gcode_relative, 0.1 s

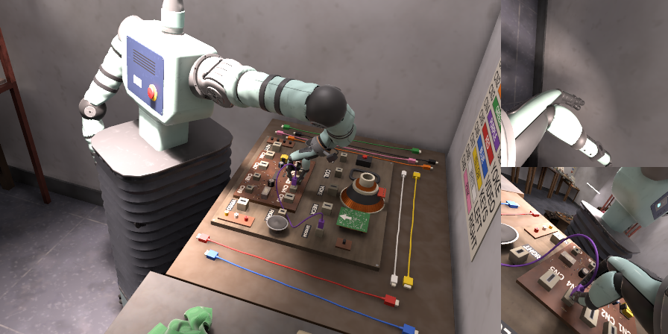R 218 -370 872, -15 -5 -99, -54 84 4, 3, tips 13 28 104, 13 51 105, 6 38 53. L 53 303 648, 94 1 35, -27 -61 74, 81, tips 13 10 103, 18 -89 104, 3 -90 105. Base. Camera -553 -1070 1613, 53 63 -56, 78 -62 4

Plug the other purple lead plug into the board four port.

T1 G91 G1 X-0.5 Y-0.1 Z-0.8 A0.0 B0.0 C0.0 S0.6
T2 G91 G1 X-0.3 Y0.3 Z-0.1
